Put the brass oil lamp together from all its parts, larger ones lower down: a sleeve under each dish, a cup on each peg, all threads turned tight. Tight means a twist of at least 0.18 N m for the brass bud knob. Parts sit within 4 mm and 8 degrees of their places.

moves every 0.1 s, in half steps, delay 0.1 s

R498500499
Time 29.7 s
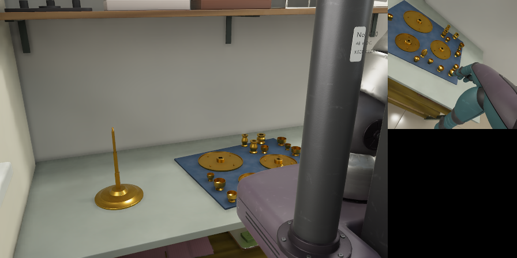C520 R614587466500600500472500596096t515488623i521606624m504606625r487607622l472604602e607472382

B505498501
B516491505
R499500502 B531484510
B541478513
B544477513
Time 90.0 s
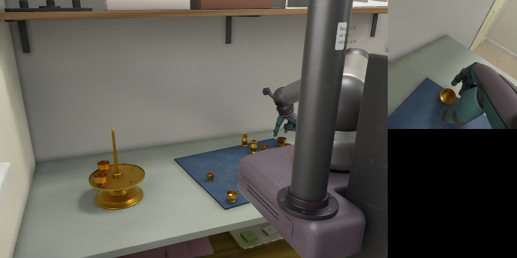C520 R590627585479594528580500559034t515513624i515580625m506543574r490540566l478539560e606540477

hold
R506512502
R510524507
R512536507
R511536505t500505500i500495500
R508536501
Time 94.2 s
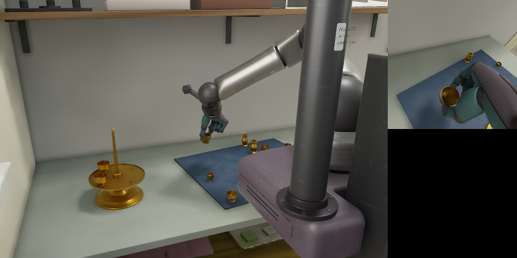C520 R505611535472594519555499583021t515521624i515570625m506545562r490542556l478542551e582519481

R366498418499484502500e405516513
R366498418500484500500e398518510
R366500418500484500500e397518506
R366498418500484500500e393522501
R366498418500484500500e389524495
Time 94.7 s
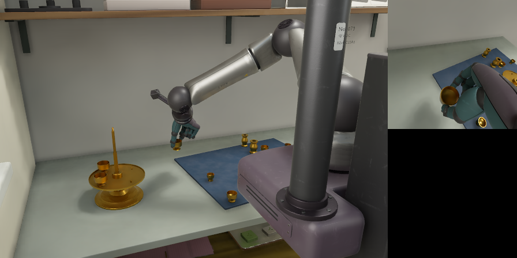C520 R479611520470594516546500589021t515521624i515570625m506545562r490542556l478542551e564521483

R366498418500484500500e391522490
R367502419500484500500e389526485
R373506421500486500500e391526479
R393518434499488502500e404534480
R420532448499490502500e427536483
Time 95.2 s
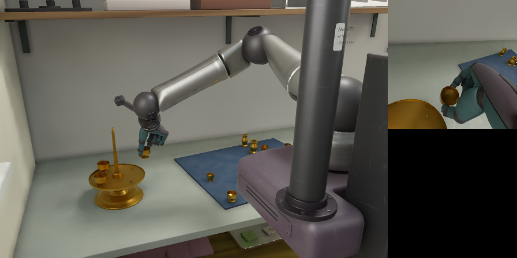C520 R453612504469594513537500593021t515521624i515570625m506545562r490542556l478542551e543526482

R453530469e450532489
hold
Rt502512498r500501500
hold
hold
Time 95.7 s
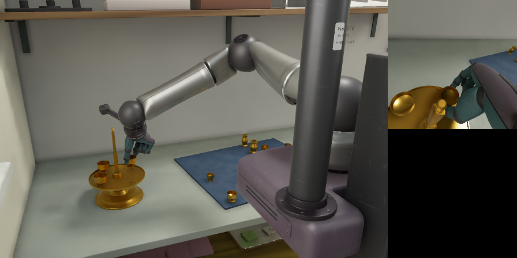C520 R445616499468594512534500594021t515521624i515570625m506545562r490543556l478542551e533530479

hold
hold
R504498500
R506498501
hold
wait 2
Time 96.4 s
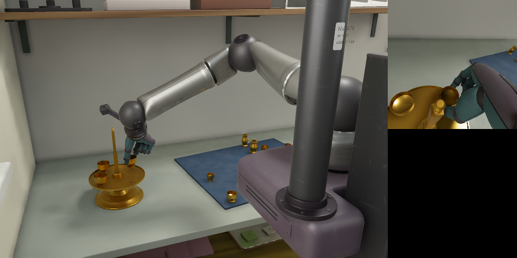C520 R445616499468594511534500594021t516521624i515570625m506545562r490543556l478542551e534530480

hold
R503506497
R503514497
R504520495
R503520497
hold
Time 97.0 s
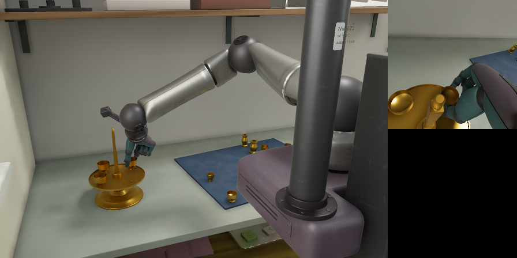C520 R445618499468594511534500594021t516521624i515570625m506545562r490543556l478542551e533531480

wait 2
Rt500509498i501492498
R503498499t500503500i500497500
Rt500499500i500501500
R503496499t500497500i500503500
Rt500495500i500505500
R503490499t499492500i500509500m500499505r500498503l500498504
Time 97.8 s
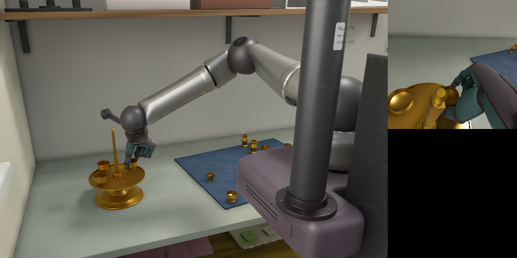C520 R446620499468594511534500594024t516520625i515571625m506545562r490543556l478542551e533532480

R504470500t499496500i500507500m500498507r500497504l500499503
R511448500i500504500m500499508r500499504l501498506
R536444503501506498500m500500507r500499503l501499503
R567456505501512498500t499499500i500501500m500500505l500500502e546468509
R604476512501520498500t500499500r500500502l500500502
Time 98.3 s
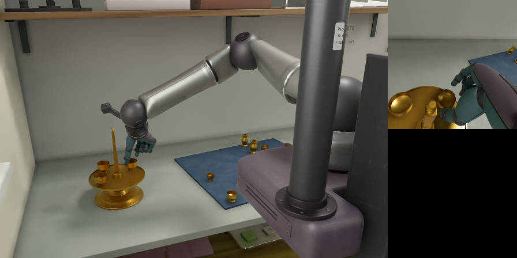C520 R447614499468594512534500594033t515514624i515580625m506544571r490541561l478540556e535528480

R631492515499526497500r500500502
R645502517498528499500m500500501r500500502
R652508516499530497500r500500502l501500502e598478514
R654508517499530497500r500500502e598482510
R656510518499530497500r500500502e600484506
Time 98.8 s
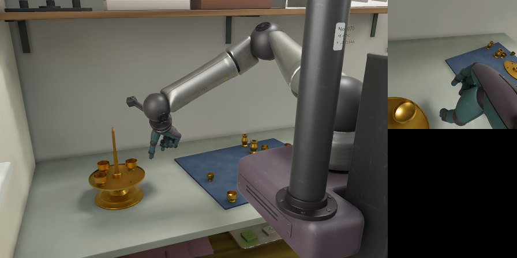C520 R470612502471594516548500588034t515513624i515580625m506543574r490540563l478539558e550523482

R656510518499530497500r500500502e598482501
R656510518499530497500e602480496
R656510518499530497500e602482492
R656510518496530498500e602482486
R656508518496530498500e605482480
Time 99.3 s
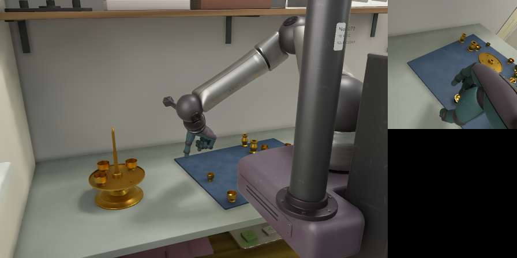C520 R499614506476595521565500576034t515513624i515580625m506543574r490540566l479540559e569519483

R654508517496530498500e603480475
R654508517499530497500e600482471
R654510517499530497500e595484467
R653510519499530497500e595484463
R654510517498530499500e593484457
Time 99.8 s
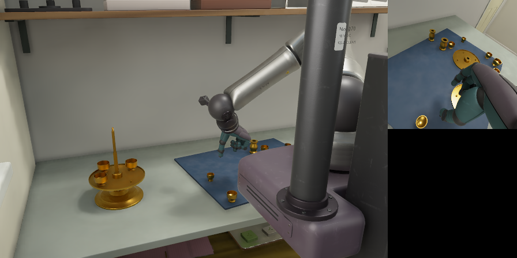C520 R529616510481595524578500562034t515513624i515580625m506543574r490541566l479540559e589516478

R653510519498530499500e588484453
R654510517498530499500e585484450
R653508519499530497500e579486449
R654508517499530497500e575488448
R653508519498530499500e571490446
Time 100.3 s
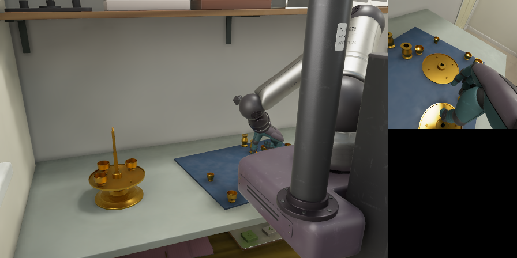C520 R555618514486596525588500547034t515513624i515580625m506543574r490541566l479540559e606512469

R654510517498530499500e567492446
R655510519498530499500e562496448
R654510517498530499500e554498451
R653510519498530499500e550502454
R648514516498528499500e546508459
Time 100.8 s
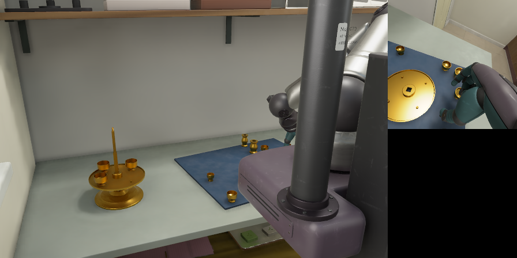C520 R588620518492596526596500527034t515513624i515580625m506543574r490541566l479540559e619511459

R625528513498524499500
R594540510498518499500
R557534505
hold
hold
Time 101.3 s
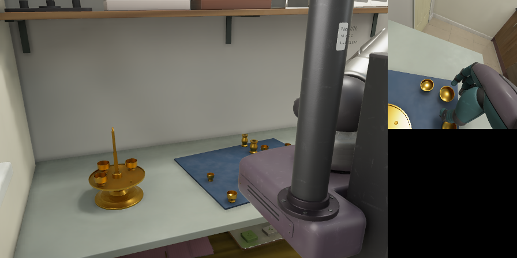C520 R611626521496597526599501512034t515513624i515580625m506543574r490541566l479540559e626515454

R502502496501502498500
hold
hold
hold
hold
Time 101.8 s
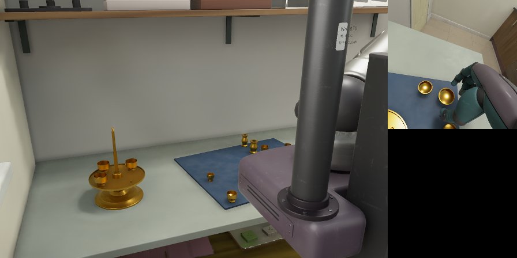C520 R612627521497597526599500511034t515513624i515580625m506543574r490541566l479540559e626515455

hold
R497498497
hold
R494498498
R496498498
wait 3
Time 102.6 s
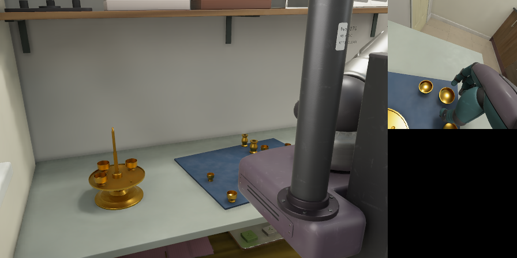C520 R612627521497597526599500511034t515513624i515580625m506543574r490541566l479540559e626515455

R507512499
R513526499
R517536501
R515536500t500505500i500495500
R509534500
R505532498t500505500i500495500e506530507
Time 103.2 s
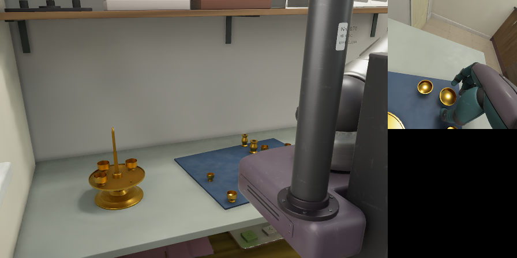C520 R614631522497597526599500511034t515513624i515580625m506543574r490541566l479540559e627519456

R503522499t500504500i500495500
Rt500504500i500495500
Rt500504500i500495500
R499500497t500504500i500495500
Rt499501500i500498500
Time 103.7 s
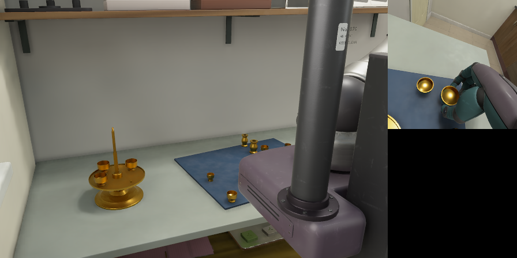C520 R615636522497597526599500511023t515520625i515572626m506543574r490541566l479540559e627522457

Rt500505499i501494499m500500499r500500499
Rt500510498i501490498m500500497r500500497l500500497
Rt501512497i502488497
Rt501511498m500500497r500500497
Rt501512498i501488497m500500497r500500497l501501498
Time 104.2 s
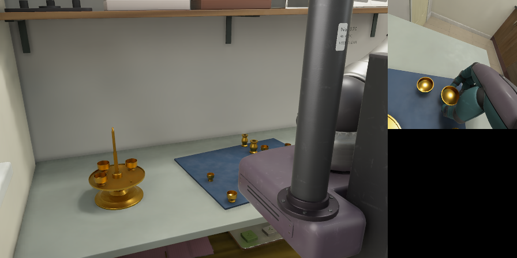C520 R615636522497597526599500511020t515521624i515570625m507543572r490540563l479540557e627523457

Rm500500497l501501498
Rm500500497r500500497l501501498
R499492497
R497468497m500500497r500501497l500500498
R491438496
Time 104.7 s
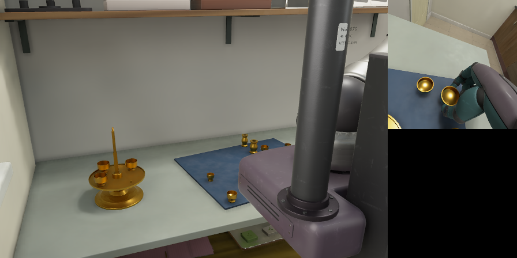C520 R615636522497597526599500511021t515521624i515570625m507544567r490540560l479541554e627522457

R467418490500494500500m500500497r500501497l500500498
R436414481500486500500e484434482
R403426471500480500500e477444492
R380442465500476500500m500501498r500501499l500501499e470456504
R366456462500474500500e462466516
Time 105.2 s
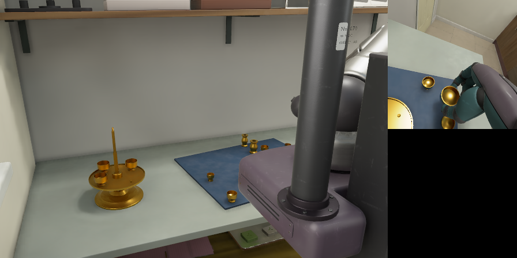C520 R605622519496597526598500518021t515521624i515570625m507544564r490541557l479541552e625512454

R363462460500472500500e457472525
R359466458500472500500e452478529
R359466458500472500500e449480532
R359466458500472500500e445484535
R358464460500472500500e440486537
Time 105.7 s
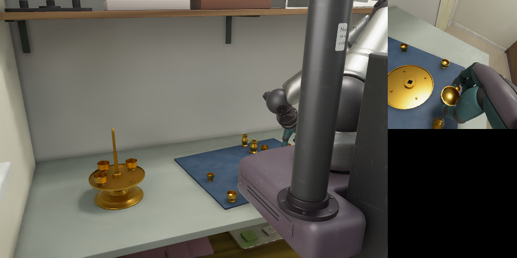C520 R578615512491597525594500535021t515521624i515570625m507545563r490542556l478542551e617507458

R360464461500470500500e438488538
R359466458499470502500e433492539
R358468460499470502500e428494541
R359472458499472502500e421498542
R358476460500472500500e413504545
